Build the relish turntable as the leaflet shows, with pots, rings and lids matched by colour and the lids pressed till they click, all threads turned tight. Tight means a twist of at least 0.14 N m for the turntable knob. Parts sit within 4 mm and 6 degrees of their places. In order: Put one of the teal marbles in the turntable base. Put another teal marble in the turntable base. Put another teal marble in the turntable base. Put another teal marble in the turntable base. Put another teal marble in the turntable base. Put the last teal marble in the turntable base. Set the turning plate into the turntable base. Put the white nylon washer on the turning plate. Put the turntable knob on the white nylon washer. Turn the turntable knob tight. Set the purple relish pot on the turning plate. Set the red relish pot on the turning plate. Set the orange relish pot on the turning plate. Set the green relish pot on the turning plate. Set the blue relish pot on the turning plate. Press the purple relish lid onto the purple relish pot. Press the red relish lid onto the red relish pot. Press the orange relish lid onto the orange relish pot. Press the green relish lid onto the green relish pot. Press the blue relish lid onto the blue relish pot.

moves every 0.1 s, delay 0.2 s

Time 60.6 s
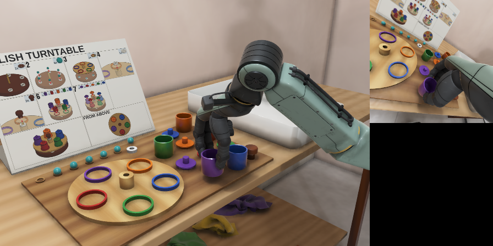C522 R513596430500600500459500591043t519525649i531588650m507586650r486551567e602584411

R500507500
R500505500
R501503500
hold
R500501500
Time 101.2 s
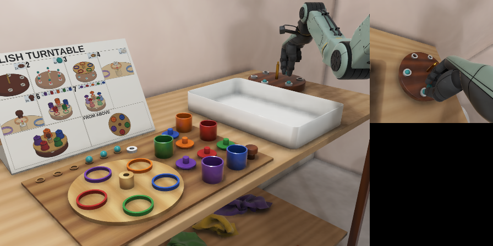C522 R603589600500600499498501600009t521541649i532568650m508569650r487551569e610553486

R527502526502507500500
R517501517502504500500
R508500508502502499500
R502499503
hold
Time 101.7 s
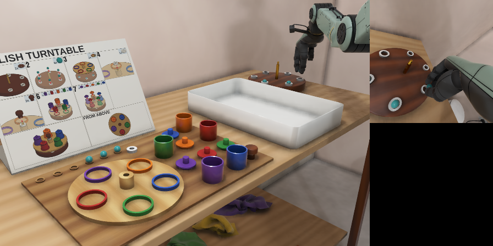C522 R618590614499600499510501600009t520541649i532568650m508569650r487551569e616538498

hold
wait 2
R500500500
hold
hold
R500504500
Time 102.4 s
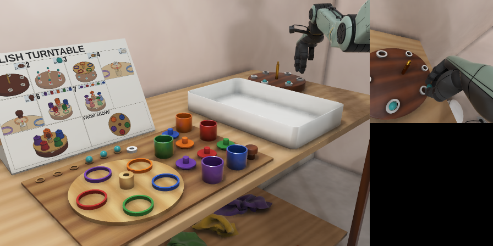C522 R619590615500600500510500599009t520541649i532568650m508569650r487551569e616538498

R499508499
R499512499
R500514500
R500511500
R500506500
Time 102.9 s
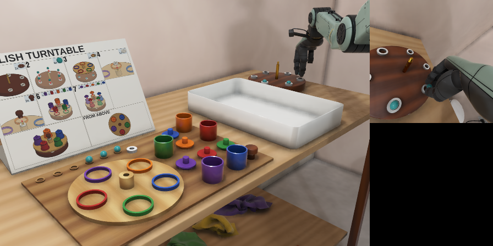C522 R618595614500600500510500599009t520541649i532568650m508569650r487551569e616538498

R500503500
R500501500
hold
hold
Rt501504499i499498499m500499499
Rt500501500i500501500m500500501
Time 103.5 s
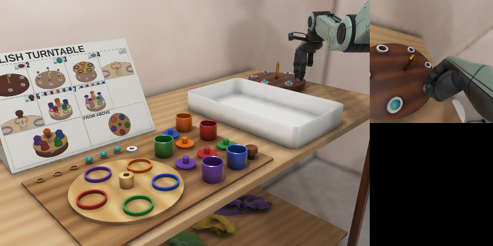C522 R618597615500600500510500599008t520541649i532568650m508569650r487551569e616538498

Rt500499500m500501500
hold
Rt500499500i500501500m500502500
Rt500499500
Rt500495500i500505500m500507501r500500501
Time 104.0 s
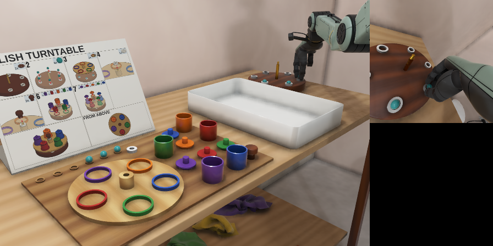C522 R618597615500600500510500599011t520539649i532569651m508569649r487551569e616538498

Ri500506500m500508501r500498505
Rt500498500i499505500m500508501r500499506
Rt500502500r500499507
Rm500499500r500499506
hold
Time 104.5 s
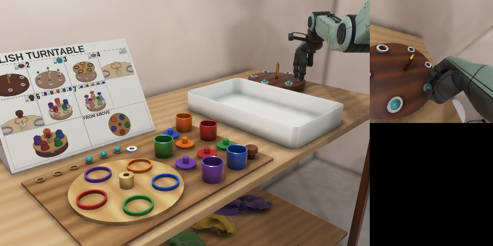C522 R618597615500600500510500599022t520534649i531575650m508577650r487550573e616538498

Ri500499500
Rr500500501
hold
R500496500
R500490500
R495484495500499500500t500498500i500503500m500502500
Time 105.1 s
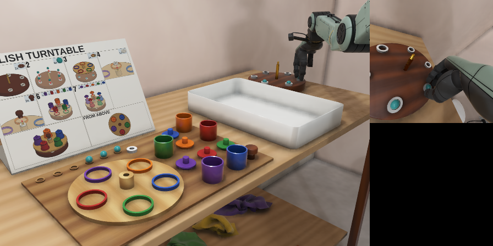C522 R618597615500600500510500599019t520537649i531575650m508576650r487549579e616538498

R487479486500497500500
R480479478499495500500
R473483472499494500500
R469487469499492500500
R467488466499491500500
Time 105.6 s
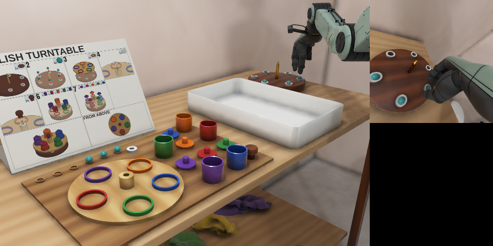C522 R612587608500600501505499600024t519535649i531578650m508578650r487549579e613547491

R465487464499491501500
R464487463499491501500
R464487464499491500500
R464487464498491500500
R464487463498491500500
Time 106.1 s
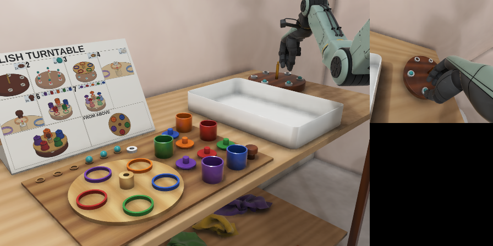C522 R596580590500600502490498600024t519535649i531578650m508578650r487549579e608558481

R464486463498491500500
R464486463498490500500
R464487463499490501500
R464488464499491501500
R463491463498491500500
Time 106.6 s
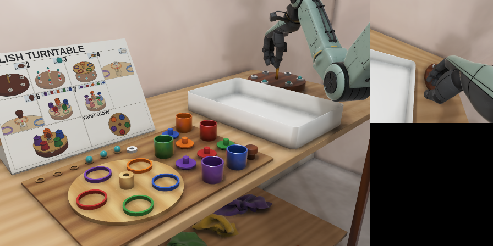C522 R574572568500600501471499596024t520535649i531578650m508578650r487549579e600566470

R462493462499490500500
R462497462499490500500
R463499462499491500500
R463500462499491501500
R463500462499490501500
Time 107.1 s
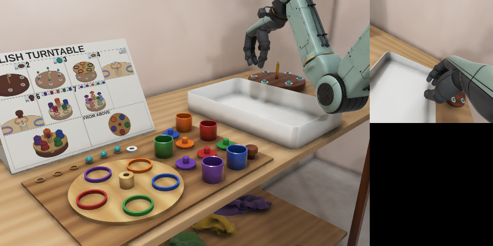C522 R555568547501600501455499589024t520535649i531578650m508578650r487549579e593570461

R463500462499490500500
R463500462499491500500
R463501462499491500500
R463500462499490500500
R464500463499490501500
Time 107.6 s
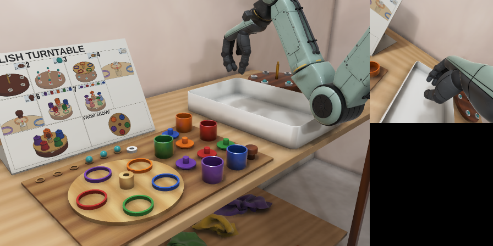C522 R534568526500600501440499580024t520535649i531578650m508578650r487549579e587573452

R464500463499491501500
R466500465499492500500
R471500470499493500500
R480500479499494501500
R489500488
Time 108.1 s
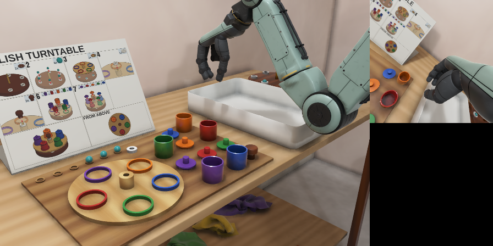C522 R515568505501600501428500569024t520535649i531578650m508578650r487549579e580574445

R495500495
R498500499500499500500
hold
R500500500
hold
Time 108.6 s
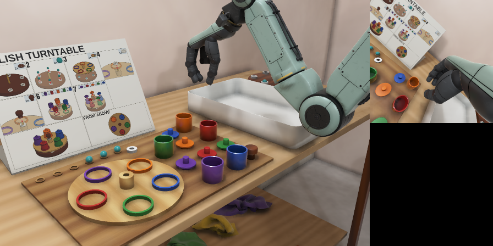C522 R510568500500600500424500565024t520535649i531578650m508578650r487549579e579574444

hold
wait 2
B499500504
B498500510
B496500518
B495500525
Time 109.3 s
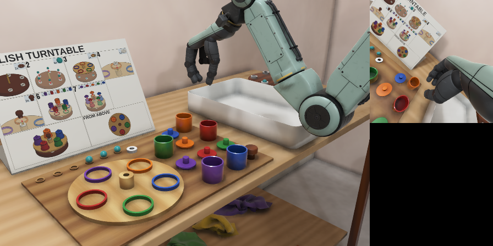C522 R509568499500600500424500564024t520535649i531578650m508578650r487549579e579574443

B494500531
R500500499 B492500536
R499500499 B491500542
B490500548
R500499499 B489499552
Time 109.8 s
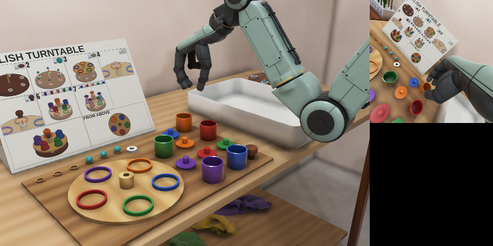C522 R501568481500600500416500554024t520535649i531578650m508578650r487549579e576574434

B488499556
B487499559
B486499562
B486499565
R500500499 B486499566
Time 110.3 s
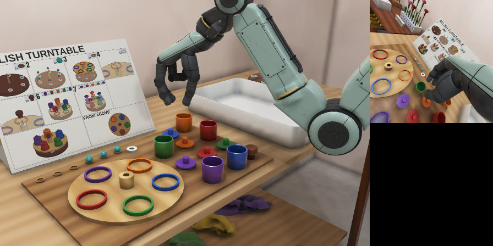C522 R491568447500600500406500535024t520535649i531578650m508578650r487549579e575574418

B486499567
B486499567
B486499566
B486499565
B486499563
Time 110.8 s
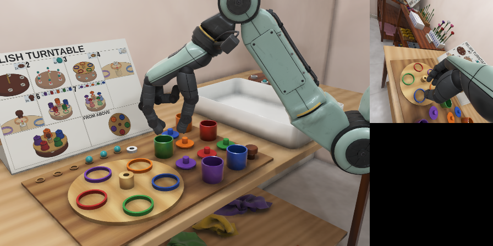C522 R490568405500600500400500509024t520535649i531578650m508578650r487549579e579574399

B487499560
B488499557
R500500501 B488499553
B489499548
B491500543
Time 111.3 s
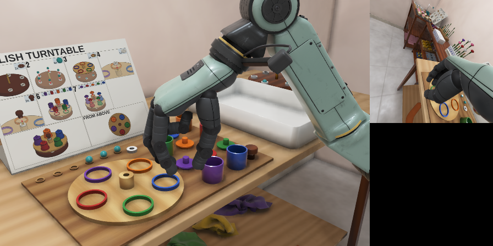C522 R498568370500600500401500486024t520535649i531578650m508578650r487549579e586574384

B492500538
B493500533
B495500527
R500500501 B496500520
B497500513
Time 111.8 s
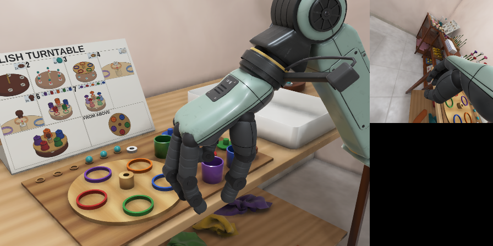C522 R507568351500600500404500474024t520535649i531578650m508578650r487549579e591574377

R499500501 B498500506
B496500502
B488500500
B478500499
B467500499
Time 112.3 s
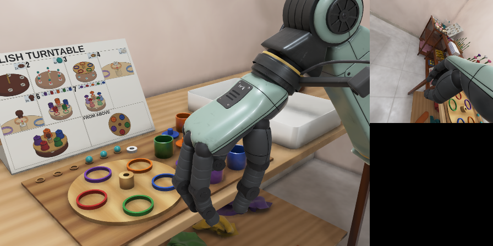C522 R510569347500600500405500470024t520535649i531578650m508578650r487549579e595574375

B458500499
B451500499
B447500500
B444500500
B443500500
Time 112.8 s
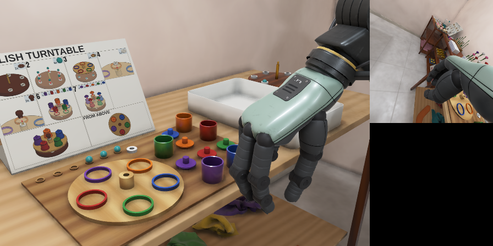C522 R531568353500600500405500470024t520535649i531578650m508578650r487549579e612574381

B444500500
B448500500
B454500500
R499501500 B462500500
B471500500
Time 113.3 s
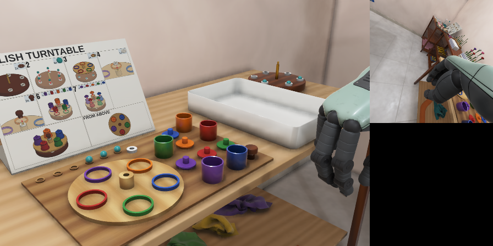C522 R562568363500600500405500470024t520535649i531578650m508578650r487549579e646574391

B481500500
hold
B500500498
B505500492
B508500485
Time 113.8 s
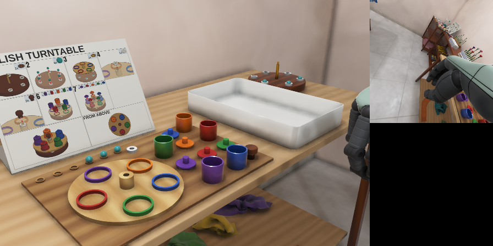C522 R570568366500600500404500470024t520535649i531578650m508578650r487549579e654574394

B510500479
R500500501 B512500473
R499500501 B515499467
B518499461
B521499457
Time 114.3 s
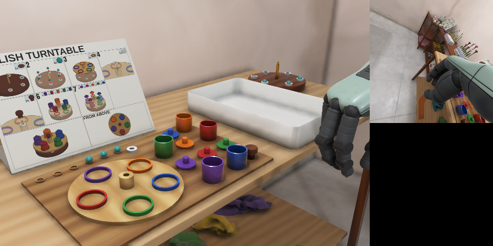C522 R562568376500600500403500478024t520535649i531578650m508578650r487549579e649574397

B523499453
R500500501 B525499448
B526499444
B528498440
B529498437
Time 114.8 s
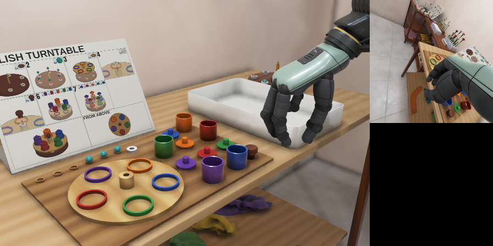C522 R544568407500600500400500498024t520535649i531578650m508578650r487549579e633574410

B530498437
B531498435
B531498433
B531498433
B531498433
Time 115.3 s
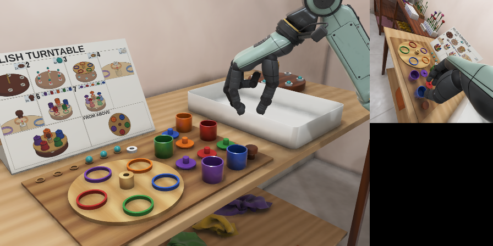C522 R533568443500600500402500521024t520535649i531578650m508578650r487549579e621574424

B531498434
B530498435
B529498438
B528498441
B527498444
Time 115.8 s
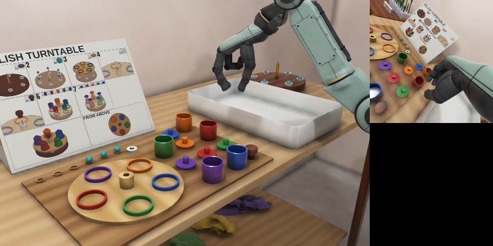C522 R530568491500600500412500547024t520535649i531578650m508578650r487549579e609574450

B525498448
B523498452
B520499457
B518499462
B516499466
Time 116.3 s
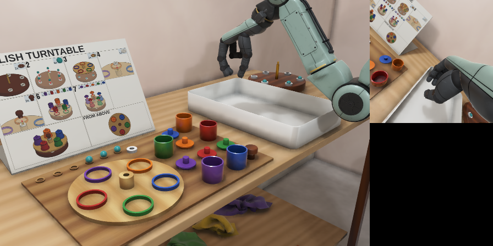C522 R537568524500600500423500564024t520535649i531578650m508578650r487549579e606574468

R500500499 B513499471
B510499477
R500499499 B507499483
R499499499 B504499490
hold
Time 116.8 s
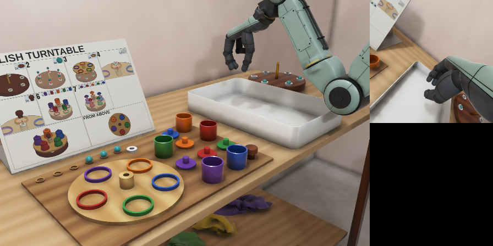C522 R542568539500600500430500571024t520535649i531578650m508578650r487549579e606574478

R500500499
hold
hold
hold
hold
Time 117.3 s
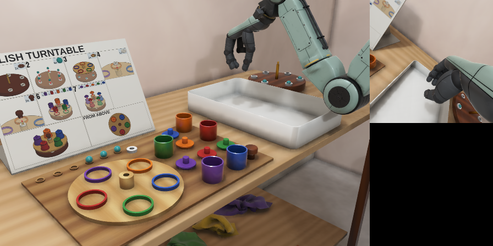C522 R542568540500600500430500572024t520535649i531578650m508578650r487549579e606574478

hold
R495500496500499500500 B500500500
R489500490500498500500
R478500482500496500500
R469500475500494500500
R463500470500493500500
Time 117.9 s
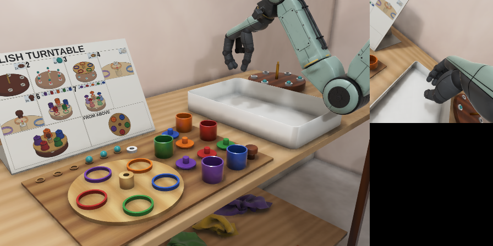C522 R539568537500600500429500570024t520535649i531578650m508578650r487549579e604574476

R461500467500493500500
R460499467500493500500
R460499467500493501500
R460500466500492501500
R460500466500492501500
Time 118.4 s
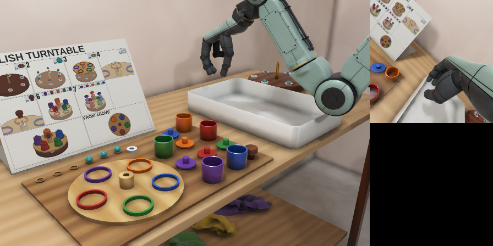C522 R518568520501600501420500560024t520535649i531578650m508578650r487549579e594571471

R460500467499493501500
R460501467499493501500
R460502467500492501500
R460506467500492500500
R461511467500493501500
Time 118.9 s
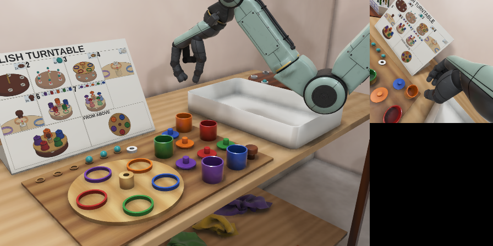C522 R496569501501600500412500548024t520535649i531578650m508578650r487549579e583567465

R462515468500493501500
R463517469500493501500
R462518470499493501500
R463519470499493501500
R463519469500493502500
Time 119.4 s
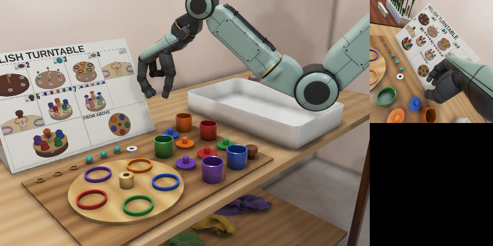C522 R474576482501600500406501535024t520535649i531578650m508578650r487549579e574562458

R463519469500493502500
R462519470500493502500
R462519470500493501500
R463519470500493501500
R466517472500494502500
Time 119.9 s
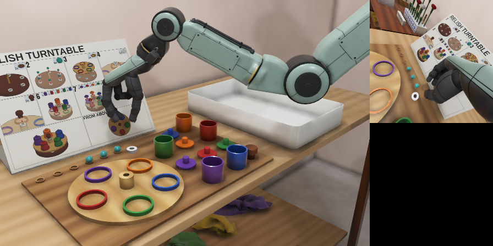C522 R453587465501600500402501522024t520535649i531578650m508578650r487549579e563553452

R470515476499495502500
R478510483499496502500
R487506490
R494503496500499501500
R498501500
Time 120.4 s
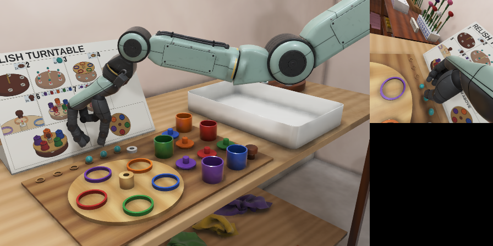C522 R438594452501600500401501512024t520535649i531578650m508578650r487549579e554543448

R499500501500500501500
hold
hold
hold
hold
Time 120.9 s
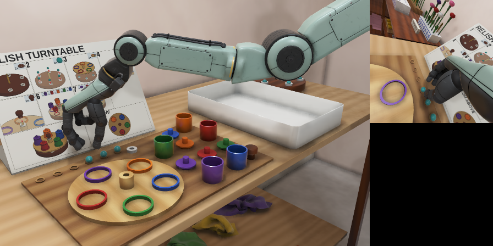C522 R437595451500600500401500511024t520535649i531578650m508578650r487549579e553541448

R500503499
R501508498
R501514498
R500517499
R500515500
R500511500
